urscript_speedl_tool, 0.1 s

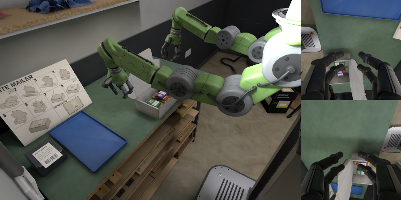R 102 525 1093, -21 97 -10, 81 11 -58, 35, tips 18 -26 147, 18 25 146, -18 25 146, -18 -25 146. L -157 527 729, 4 97 24, -81 -11 58, 35, tips 18 26 147, 18 -25 146, -18 -25 146, -18 25 147. Base. Camera 727, -2 62 78, 100 4 0

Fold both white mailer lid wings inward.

speedl(in_tool([-0.080, -0.124, 0.051, 0.00, 0.00, 0.00]), a=5) # right
rq_move(204) # right
set_thumb([0.000, 0.000, 0.000]) # right
set_index([0.000, 0.000, 0.000]) # right
set_middle([0.000, 0.000, 0.000]) # right
set_ring([0.000, 0.040, 0.000]) # right
speedl(in_tool([-0.072, 0.134, 0.050, 0.00, 0.00, 0.00]), a=5) # left
rq_move(206) # left
set_thumb([0.000, 0.000, 0.000]) # left
set_index([0.000, 0.000, 0.000]) # left
set_middle([0.000, 0.000, 0.000]) # left
set_ring([0.000, 0.000, 0.000]) # left
set_base([0.000, 0.000, 0.00])
